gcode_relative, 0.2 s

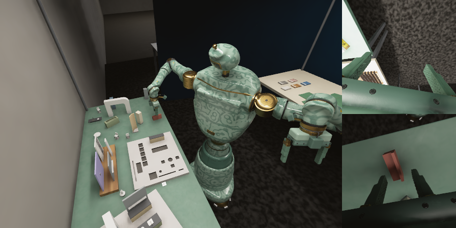R 208 -478 83, 0 0 -100, 49 87 0, 52. L 313 453 367, 20 16 -97, -60 80 0, 110. Base. Camera 910 368 908, -57 -55 -62, -67 74 -5

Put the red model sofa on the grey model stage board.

T1 G91 G1 X-7.6 Y-6.5 Z-3.7 A-0.1 B0.1 C3.3 S51.7
